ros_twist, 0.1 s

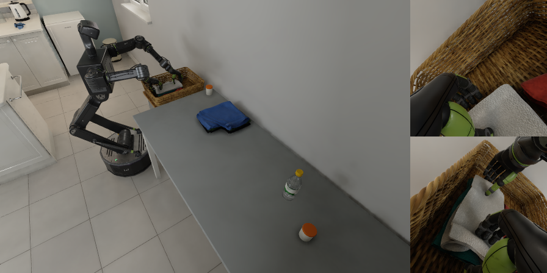R 408 102 791, 8 2 -100, 94 32 8, 51, tips 15 14 124, 21 80 125, 4 80 125, -13 78 122, -28 80 109. L 608 184 790, -3 -1 -100, -96 -29 3, 50, tips 15 -13 125, 21 -79 125, 4 -78 126, -13 -77 122, -28 -79 109. Base. Camera 547 -1613 1811, 12 70 -70, 98 -19 -2

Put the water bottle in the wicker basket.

right_twist: {linear: {x: -0.023, y: -0.010, z: 0.024}, angular: {x: 0.00, y: 0.00, z: 0.00}}
right_gripper: {position: 0.048}
right_thumb: {thumb_x: 0.000, thumb_y: 0.000, thumb_z: 0.000}
right_index: {index_x: 0.002, index_y: -0.010, index_z: 0.007}
right_middle: {middle_x: 0.000, middle_y: 0.000, middle_z: 0.000}
right_ring: {ring_x: 0.000, ring_y: 0.000, ring_z: 0.000}
right_little: {little_x: 0.000, little_y: 0.000, little_z: 0.000}
left_twist: {linear: {x: 0.028, y: 0.012, z: 0.025}, angular: {x: 0.00, y: 0.00, z: 0.00}}
left_gripper: {position: 0.048}
left_thumb: {thumb_x: 0.000, thumb_y: 0.000, thumb_z: 0.000}
left_index: {index_x: 0.000, index_y: 0.000, index_z: 0.000}
left_middle: {middle_x: 0.000, middle_y: 0.000, middle_z: 0.000}
left_ring: {ring_x: 0.000, ring_y: 0.000, ring_z: 0.000}
left_little: {little_x: 0.000, little_y: 0.000, little_z: 0.000}
cmd_vel: {linear: {x: 0.000, y: 0.000}, angular: {z: 0.00}}
